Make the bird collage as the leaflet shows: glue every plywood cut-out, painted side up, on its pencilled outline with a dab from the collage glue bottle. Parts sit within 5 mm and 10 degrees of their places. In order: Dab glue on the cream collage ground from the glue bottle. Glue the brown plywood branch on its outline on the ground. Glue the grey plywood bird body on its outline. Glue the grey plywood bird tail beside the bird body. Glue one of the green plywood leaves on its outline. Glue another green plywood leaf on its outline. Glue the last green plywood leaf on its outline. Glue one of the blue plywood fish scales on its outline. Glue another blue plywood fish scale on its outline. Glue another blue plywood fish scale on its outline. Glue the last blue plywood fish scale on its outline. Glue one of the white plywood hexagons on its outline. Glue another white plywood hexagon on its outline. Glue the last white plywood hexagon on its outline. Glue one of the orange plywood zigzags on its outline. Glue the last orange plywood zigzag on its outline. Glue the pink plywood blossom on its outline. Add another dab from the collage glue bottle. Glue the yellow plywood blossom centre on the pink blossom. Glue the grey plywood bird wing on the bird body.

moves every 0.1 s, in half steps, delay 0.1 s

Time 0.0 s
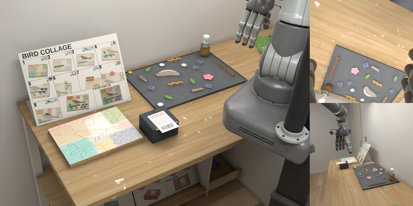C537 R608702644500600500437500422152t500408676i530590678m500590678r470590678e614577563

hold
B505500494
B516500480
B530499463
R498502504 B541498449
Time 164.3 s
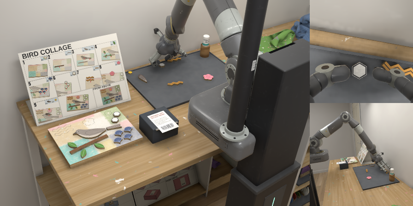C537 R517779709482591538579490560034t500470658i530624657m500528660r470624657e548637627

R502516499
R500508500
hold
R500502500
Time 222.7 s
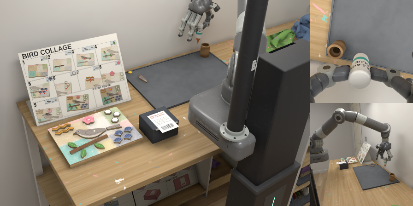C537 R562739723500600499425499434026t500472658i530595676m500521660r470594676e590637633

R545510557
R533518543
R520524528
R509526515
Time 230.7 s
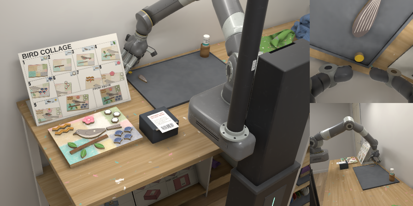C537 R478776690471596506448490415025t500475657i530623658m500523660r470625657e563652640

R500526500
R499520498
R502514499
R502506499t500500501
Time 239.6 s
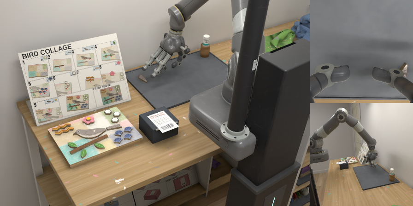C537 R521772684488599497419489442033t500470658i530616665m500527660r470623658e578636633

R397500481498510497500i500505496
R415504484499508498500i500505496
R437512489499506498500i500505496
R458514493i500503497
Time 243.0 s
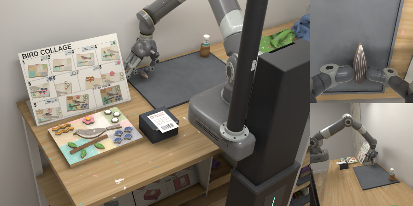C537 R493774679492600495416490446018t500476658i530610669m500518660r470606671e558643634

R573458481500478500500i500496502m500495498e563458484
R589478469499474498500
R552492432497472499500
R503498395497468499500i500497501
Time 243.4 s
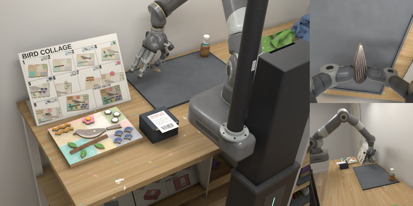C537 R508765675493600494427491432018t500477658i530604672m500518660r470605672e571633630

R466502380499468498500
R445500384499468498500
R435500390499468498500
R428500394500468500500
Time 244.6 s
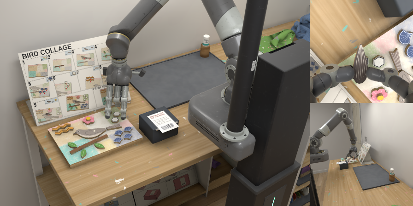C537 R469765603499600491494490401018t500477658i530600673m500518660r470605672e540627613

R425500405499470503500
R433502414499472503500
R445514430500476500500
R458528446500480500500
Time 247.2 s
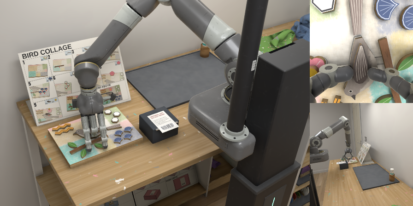C537 R446777574502600491528490405023t500474658i530601673m500521660r470605672e514643605

R500496500t500498500i500505498m500504500r500502499
R500478500t500491500i500513492m500511500r500511492
R500456500t500487507i500515490m500519513r500513490
R501432502503500501500t500479517i500515489m500523518r500508494
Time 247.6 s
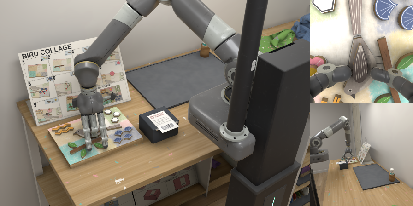C537 R446776574502600491528490405032t500471658i530606671m500526660r470610669e515642605

R503414501504502500500t500475516i500511491m500526515r500506495
R507398496504500500500t500478511i500508494m500519507r500512490
R513388494506500501500r500510492
R526396496507500500500i500502498r500509492
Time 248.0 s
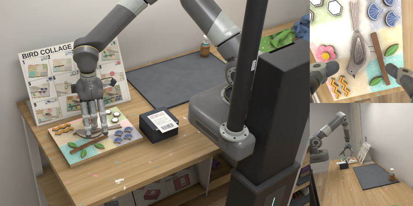C537 R447757574501600494528493404086t500446674i530622659m500555678r470615665e523630601

R538414493507500500500
R550450490504500500500t500499499i500500499
R560482491504500500500t500499500i500505496
R552496494i500505496
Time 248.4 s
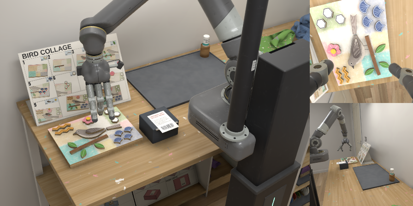C537 R455738573500600499528499404098t500439676i530620661m500560678r470624657e535615594

R538500493502500499500
R520502497
hold
R500500500
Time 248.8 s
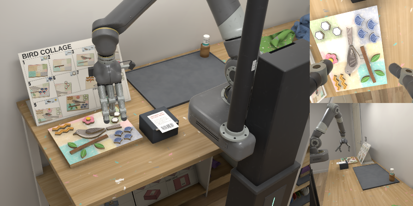C537 R463738572499600501528501404100t500437676i530624657m500560678r470624657e541611591

hold
R502500499
hold
hold
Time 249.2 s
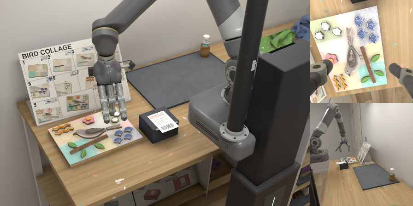C537 R463738572500600500528500404100t500437676i530625657m500560678r470624657e541611592

hold
hold
hold
hold
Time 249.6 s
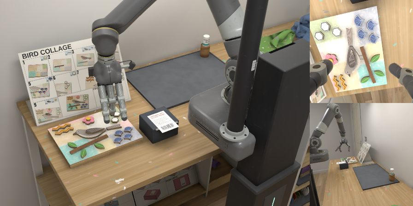C537 R464738572500600500528500404100t500437676i530625657m500560678r470624657e541611592

hold
hold
hold
hold
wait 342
done
